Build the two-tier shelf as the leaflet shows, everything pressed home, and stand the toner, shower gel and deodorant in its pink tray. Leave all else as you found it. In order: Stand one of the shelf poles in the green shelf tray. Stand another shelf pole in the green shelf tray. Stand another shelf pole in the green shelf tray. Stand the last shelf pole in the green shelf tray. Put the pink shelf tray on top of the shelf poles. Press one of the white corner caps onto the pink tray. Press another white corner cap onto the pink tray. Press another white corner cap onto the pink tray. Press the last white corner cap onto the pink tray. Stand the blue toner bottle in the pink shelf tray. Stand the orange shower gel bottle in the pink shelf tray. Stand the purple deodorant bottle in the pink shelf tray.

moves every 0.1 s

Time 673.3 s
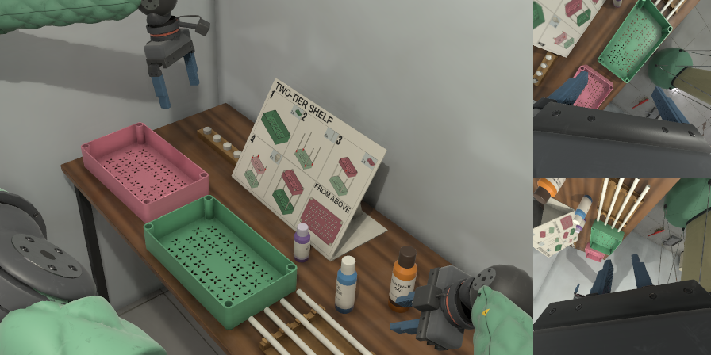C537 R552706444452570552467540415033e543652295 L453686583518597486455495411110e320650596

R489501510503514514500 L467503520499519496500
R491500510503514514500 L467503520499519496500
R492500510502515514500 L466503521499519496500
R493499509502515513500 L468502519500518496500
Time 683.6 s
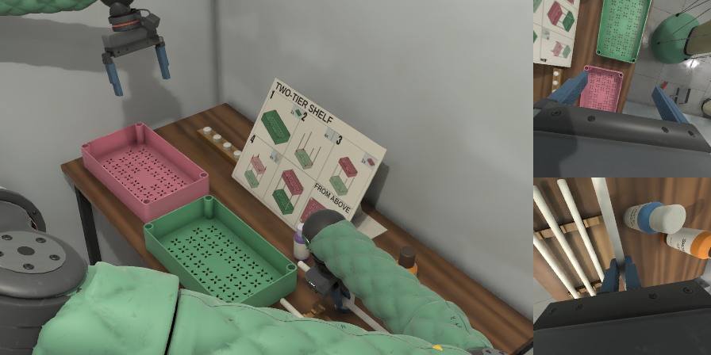C537 R540759504522596515575473561012e563672379 L432689596519595477423500437110e297640588

R507464509499490487500
R506473514499488485500
R500480520499488484500
R496482525500488484500
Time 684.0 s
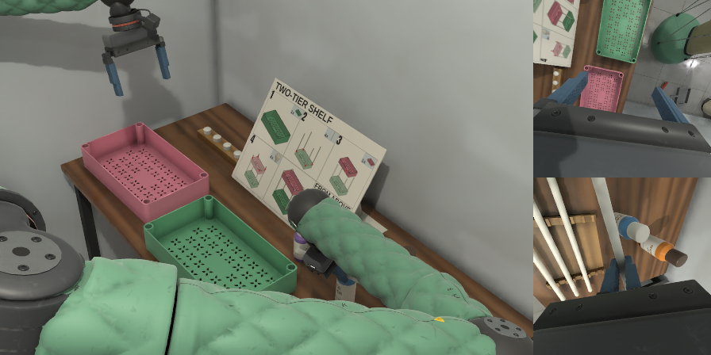C537 R541749511539590519556460572012e565665386 L433689596519595477423500437110e297640588

R490482530500488484500e498490540
R487483532500488484500
R484483534500487484500
R483484534499488484500
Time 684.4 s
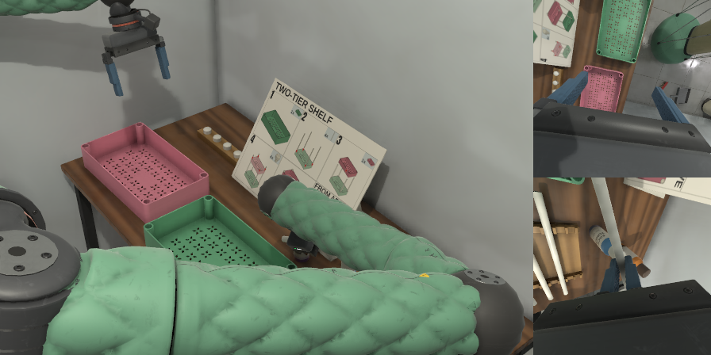C537 R536742525554579527532450581012e564661402 L433689596519595477423500437110e297640588

R482484535500488484500
R480484536500488484500e488490549
R478484536500487484500
R477483535500488484500
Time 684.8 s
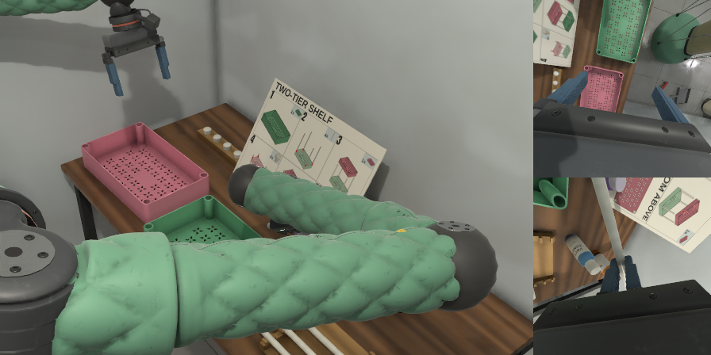C537 R529737539565567536509446584012e560657420 L433689596519595477423500437110e297640588

R476485534499488484500
R475484535500488484500e481489547
R473485534500488484500
R472485534500488484500
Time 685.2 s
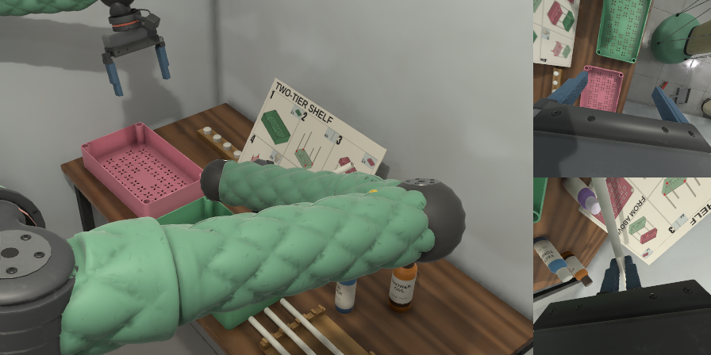C537 R517730556572550549479449583012e553652438 L433689596519595477423500437110e297640588

R470485534500487484500
R469487534499487484500e475489542
R469487533499487484500e473488542
R468487532500488485500e472489540
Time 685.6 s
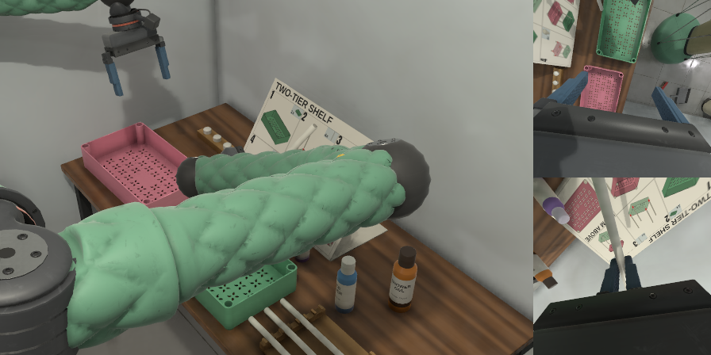C537 R504726570571534561453458578012e543647454 L433689596519595477423500437110e297640588

R467489531500488485500
R465489531500488484500
R464490531500487484500
R464491530500487484500e467490535
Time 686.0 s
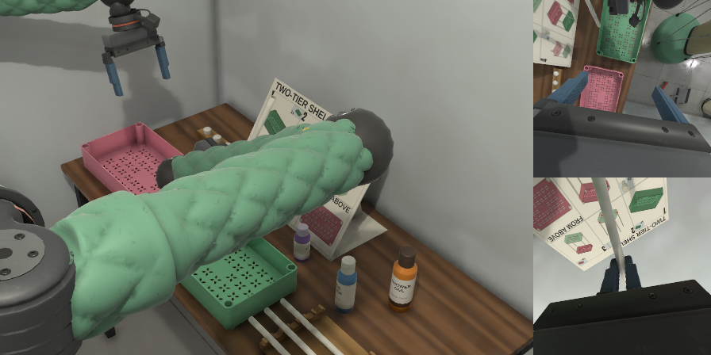C537 R492722582566520572435469569012e532643468 L433689596519595477423500437110e297640588

R464492528499487484500e469497530
R463493528499488484500e474514521
R462495527500488485500e480529512
R464497525500488485500e483534508
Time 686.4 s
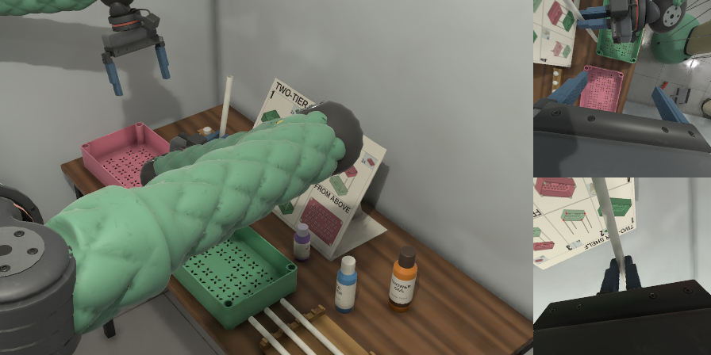C537 R475720596555506584417489555012e522645477 L432689596519595477423500437110e298640588

R469504521500489487500e486540503
R475512516500491490500e487543500
R486521508500495494500e488538499
R495525502e488531500
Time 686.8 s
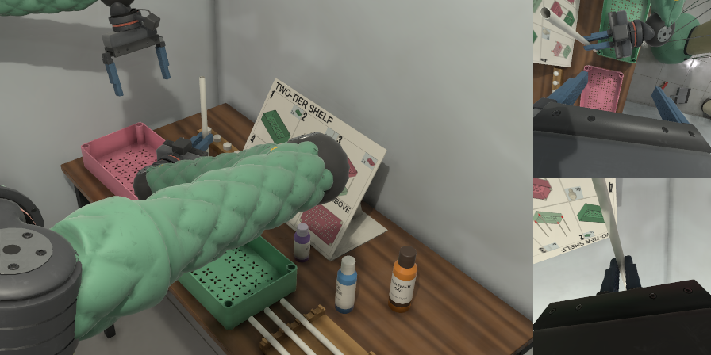C537 R466726602546500589411500546012e518659477 L433689596519595477423500437110e298640588

R499526499e490533496
R499524498500499500500e492537492
R501515497e495527493
R501505497
